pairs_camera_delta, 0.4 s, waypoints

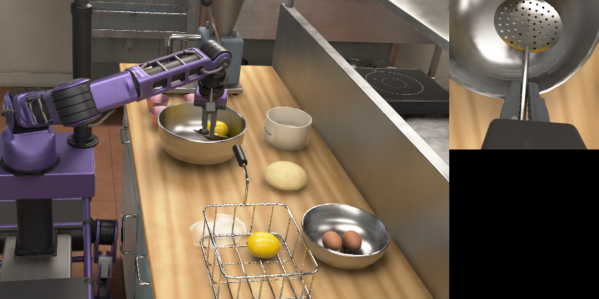R -43 -49 1677, -7 70 71, 99 14 -3, 8. Camera 893, 10 -87 -48

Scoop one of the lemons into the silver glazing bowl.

position x=+3 y=-25 z=-7 rotation rx=-14.6 ry=-2.1 rz=+0.5 grip=-8
